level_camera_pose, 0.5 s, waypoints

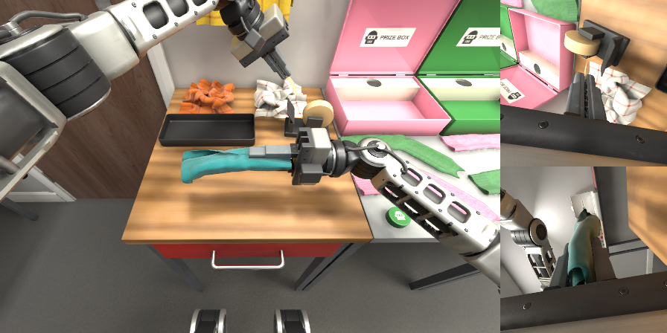R 10 311 262, -100 0 0, 0 100 0, 22. L 78 265 483, 63 78 8, -78 62 10, 2. Base. Head 0 52. Camera 1249, 0 79 62, 100 0 0
R502578316400500500500600500022 L520566371563578508422562510002 B500500500 E500500

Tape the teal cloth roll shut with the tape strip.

R502578315400500500500600500012 L518564370563578508422562510000
